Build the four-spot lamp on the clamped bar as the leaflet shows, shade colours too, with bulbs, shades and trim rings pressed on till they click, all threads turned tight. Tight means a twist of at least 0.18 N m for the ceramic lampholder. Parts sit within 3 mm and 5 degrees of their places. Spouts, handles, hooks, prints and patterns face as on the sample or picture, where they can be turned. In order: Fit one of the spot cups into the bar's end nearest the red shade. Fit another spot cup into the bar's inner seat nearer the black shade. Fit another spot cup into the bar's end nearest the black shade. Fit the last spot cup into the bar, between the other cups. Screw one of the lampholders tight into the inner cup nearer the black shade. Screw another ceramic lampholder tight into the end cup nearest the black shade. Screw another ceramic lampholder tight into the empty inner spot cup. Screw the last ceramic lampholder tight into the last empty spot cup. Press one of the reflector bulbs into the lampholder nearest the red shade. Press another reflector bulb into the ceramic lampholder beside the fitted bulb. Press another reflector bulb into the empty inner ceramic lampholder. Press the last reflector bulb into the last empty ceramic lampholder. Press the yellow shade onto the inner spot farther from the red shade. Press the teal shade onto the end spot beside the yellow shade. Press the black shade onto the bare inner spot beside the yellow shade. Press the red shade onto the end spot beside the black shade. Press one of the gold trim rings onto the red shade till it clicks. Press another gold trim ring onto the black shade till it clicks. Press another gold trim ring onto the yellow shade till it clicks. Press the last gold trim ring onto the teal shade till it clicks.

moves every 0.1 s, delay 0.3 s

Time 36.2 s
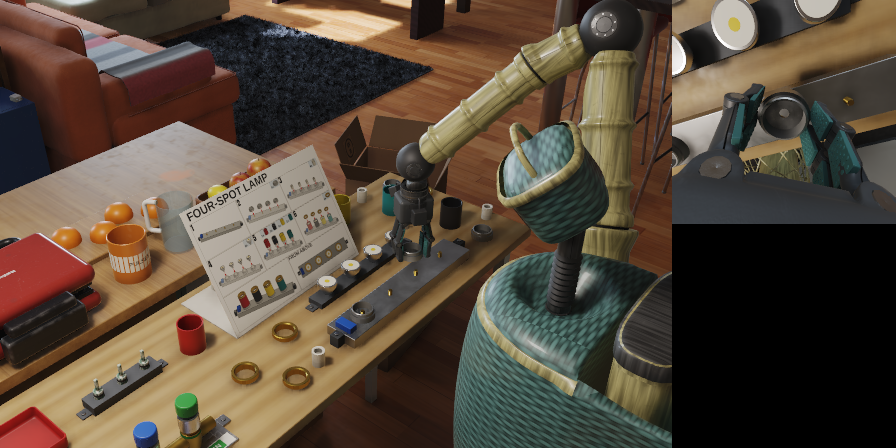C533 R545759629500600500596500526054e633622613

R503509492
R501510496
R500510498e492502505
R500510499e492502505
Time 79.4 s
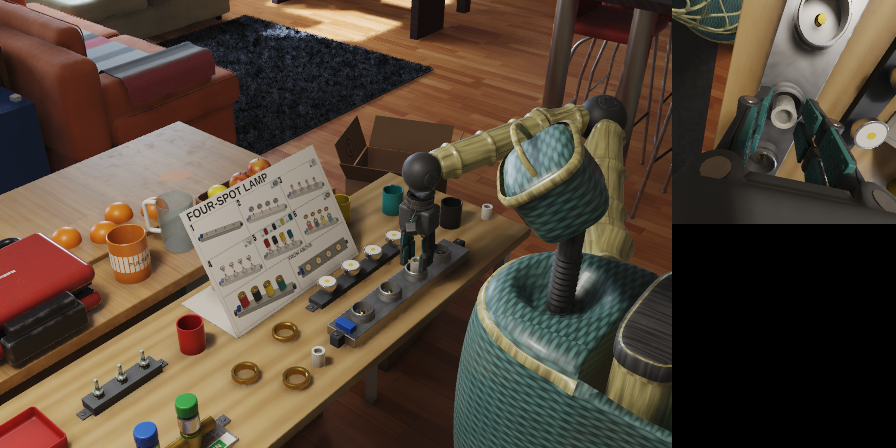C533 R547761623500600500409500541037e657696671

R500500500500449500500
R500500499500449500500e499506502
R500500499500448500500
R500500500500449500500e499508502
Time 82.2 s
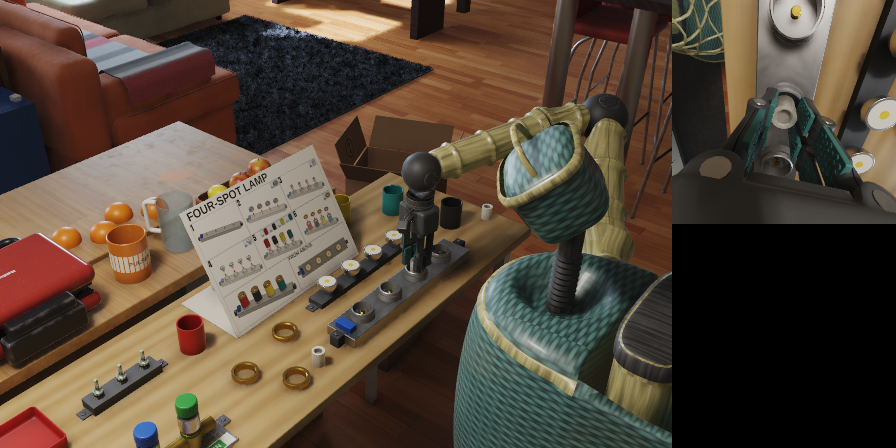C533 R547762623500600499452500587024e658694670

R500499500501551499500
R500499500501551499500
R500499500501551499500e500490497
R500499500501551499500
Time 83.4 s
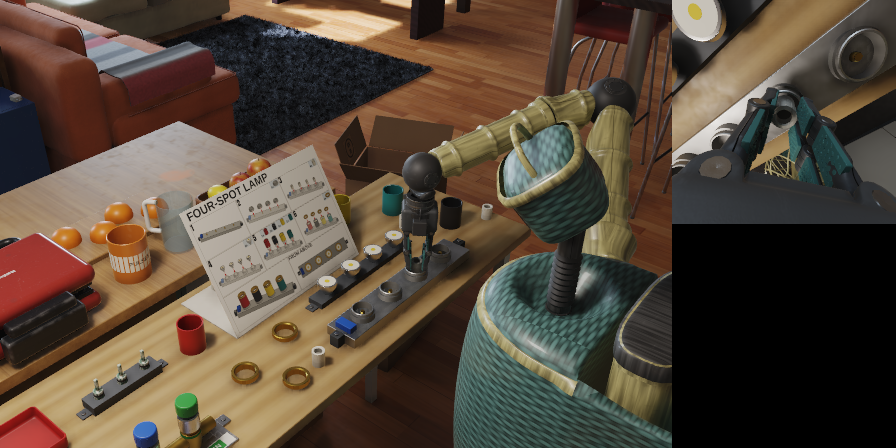C533 R547762623499600500597501475024e658681665

R500499500500529499500
hold
hold
R500499500500500500512
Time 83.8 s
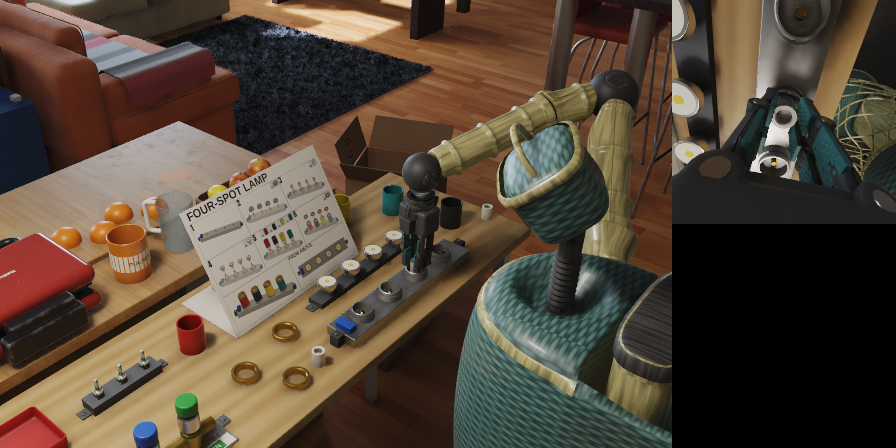C533 R547762623500600500562500421024e657675662

hold
hold
hold
hold
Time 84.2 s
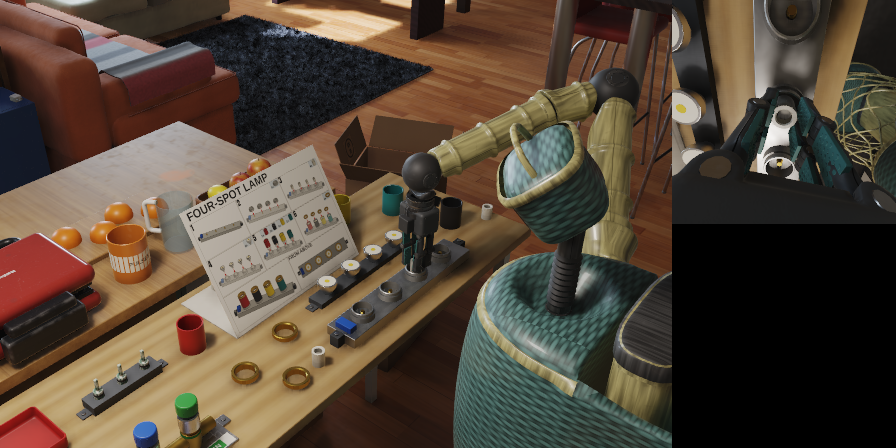C533 R547762623500600500560500420037e657675662

R500500499500486500500e500506504
R500499499500464500500e500512506
R500500500500451500500e500514507
R500500500500448499500e500514507
R499500500500447500500
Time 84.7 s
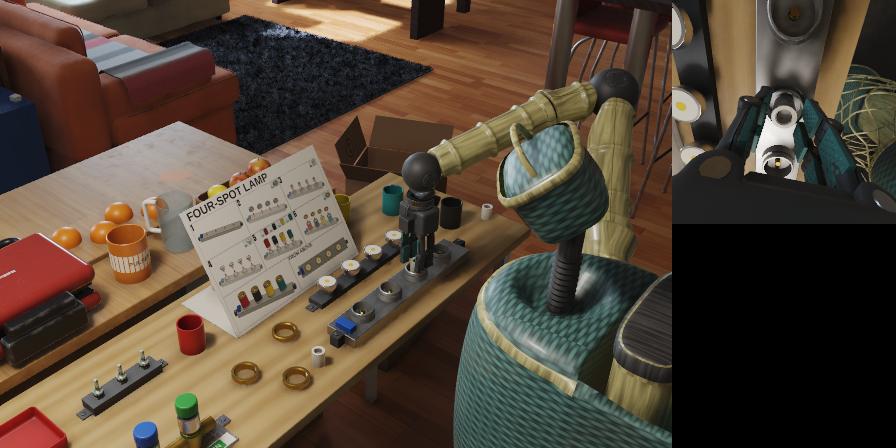C533 R547761623500600500578500438036e657678663

R499500500500446500500e500513506
R500500499500446500500
R500500499500447499500e500511506
R500500499500448499500
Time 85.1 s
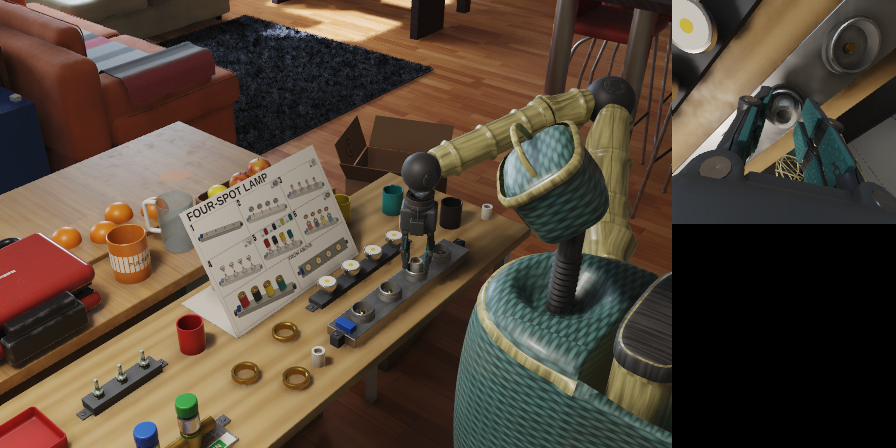C533 R547762623500600500600500502037e658683666

R500500500500448500500e500511504
R500500500500449500500
R500500500500450500500e500510504
R499499499500450500500
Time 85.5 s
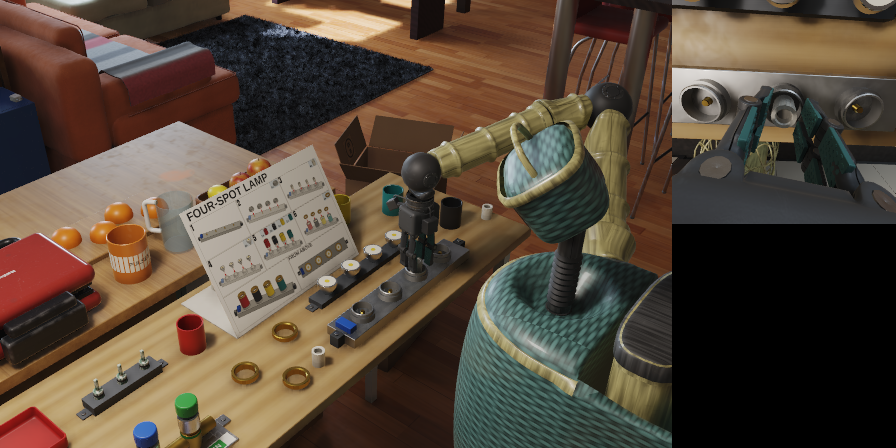C533 R547762623500600500568500573036e657688668

R499500499499449500500e499509503
R500500500500449499500
R500500500500450500500e499509503
R500499499500449500500
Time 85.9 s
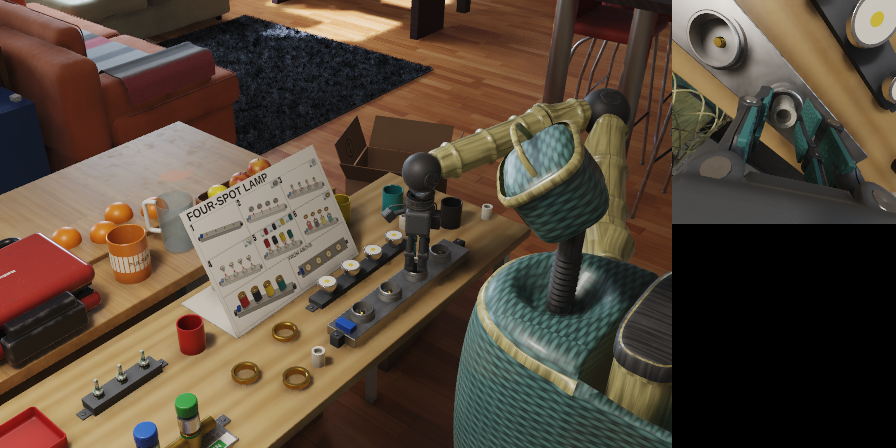C533 R547761623500600500498500600036e657692669

R500500499500449500500e499509503
R500500500500449500500
R500500500500449500500
R500500499500450500500e499508503
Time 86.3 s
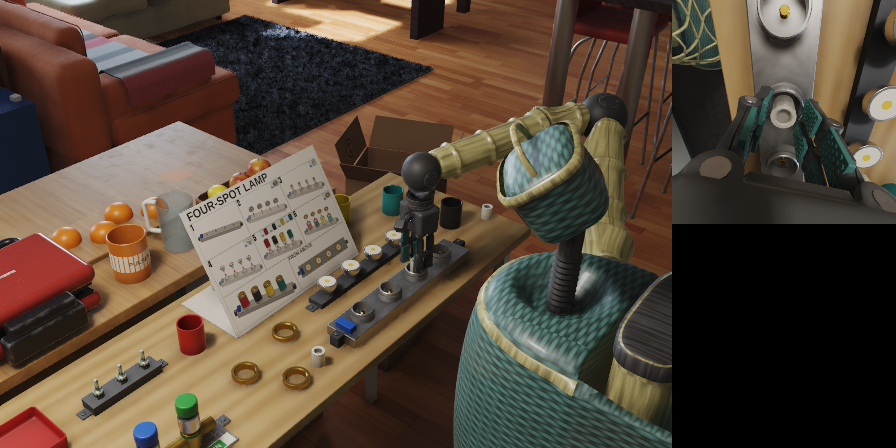C533 R547762623500600500430500571036e657695671

R499500499500449500500
R499500500500449499500
R500499500500450500500e499508502
R500499499500450500500
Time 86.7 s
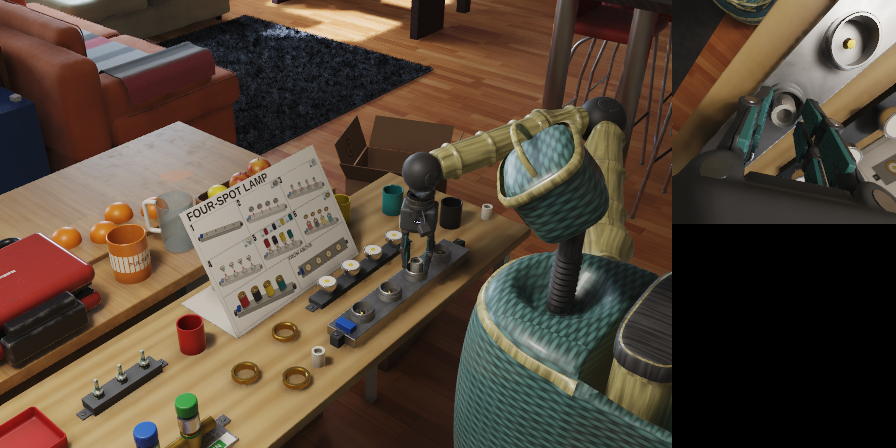C533 R547762622500600500400500502037e657698672

R500500500500450500500
R500500500500450500463e499508502
R500501499500464500500
R500502499500484500500
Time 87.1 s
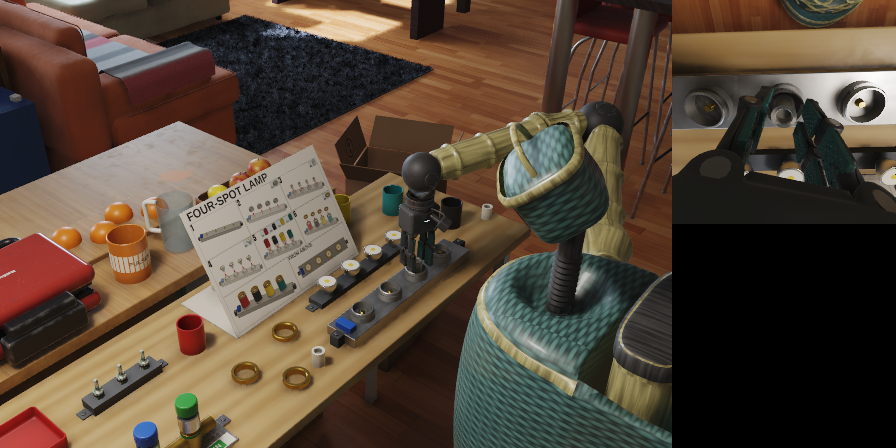C533 R547761623500600500426500433036e657701672

hold
hold
R500502500500522500500
R500502500500543500500
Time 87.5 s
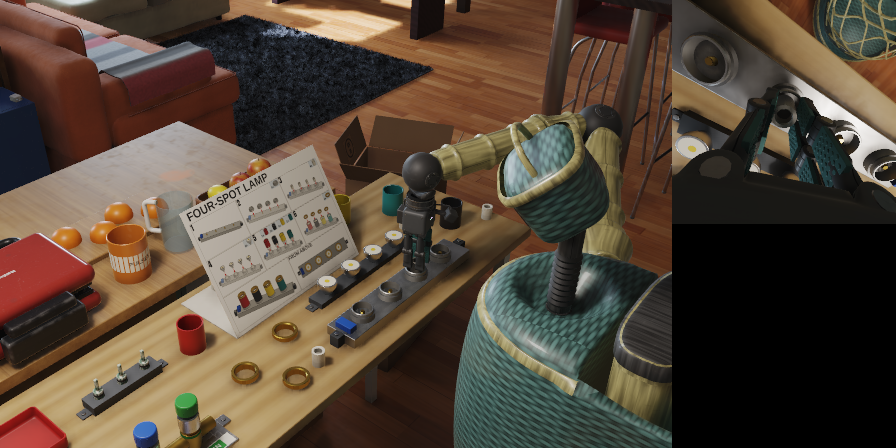C533 R547762623500600501460500408024e656702673

R500502500500551500500e500495498
R500502500500552500500
R500502500500552500500
R500502500500552500500e500495498
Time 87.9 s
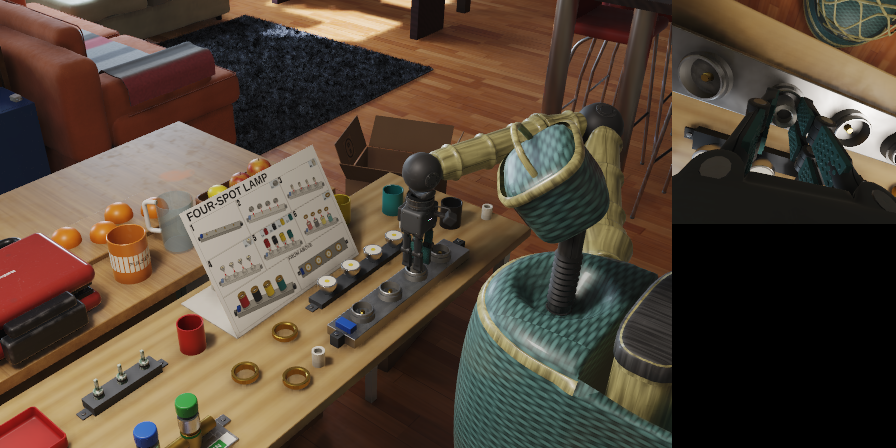C533 R547762623500600501428500431024e657700672

R500502500500552500500
R500502500500552500500
R500502500500553500500e500494498
R500502500500552500500
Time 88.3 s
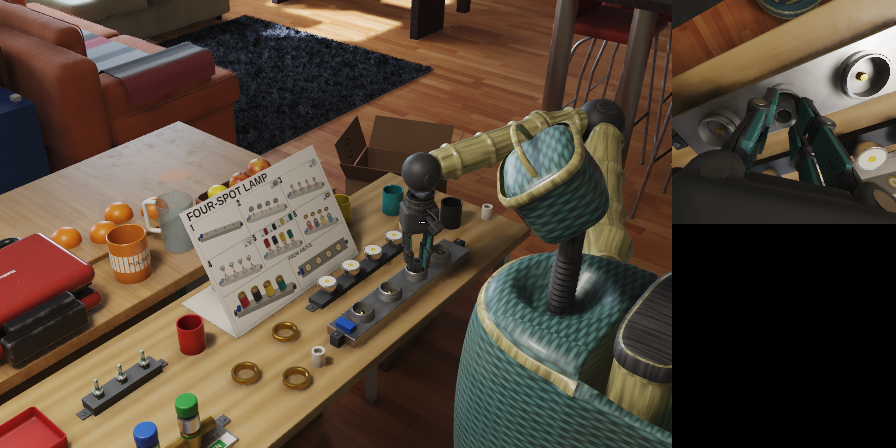C533 R547762623500600500400500500024e657698671

R500502500500552500500e500494498
R500502500501552500500
R500501500501552500500e500493497
R500501500501552500500
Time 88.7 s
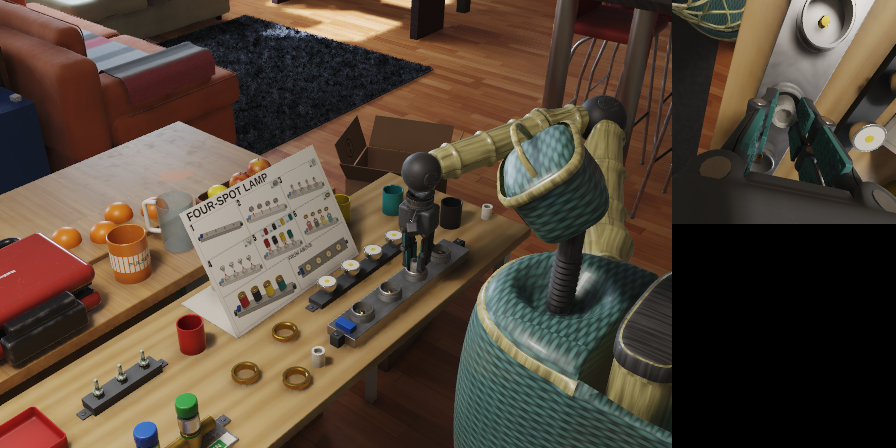C533 R547762623500600500428500569024e657695670

R500501500501552500500e500492497
R500501500501552500500
R500501500501552500500e499491497
R500501500501552500500
